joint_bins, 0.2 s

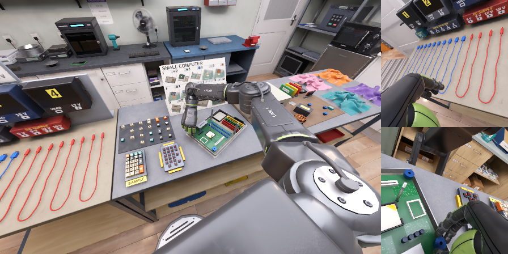R joints 82 36 -103 58 -55 93 55, 480 -257 37, 0 -1 -100, -79 61 0, 13, tips 14 29 124, 24 57 126, 6 56 125, -10 40 60, -21 40 54. L joints -11 66 40 129 55 -104 48, 349 470 219, 0 0 -100, -82 -57 1, 96, tips 15 12 123, 21 -106 124, 4 -106 125, -13 -107 122, -28 -104 102. Torso joints 465. Base. Head -28 48. Camera 92 -36 572, 59 -32 -74, -47 -88 0

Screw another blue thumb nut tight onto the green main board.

125 154 134 156 138 85 187 1 129 129 128 128 128 128 128 128 128 128 129 127 127 128 127 128 128 128 128 128 128 128 255 128 128 128 128 128 128 128 128 128 128 128 128 128 128 128 128 128 128 128 128 128
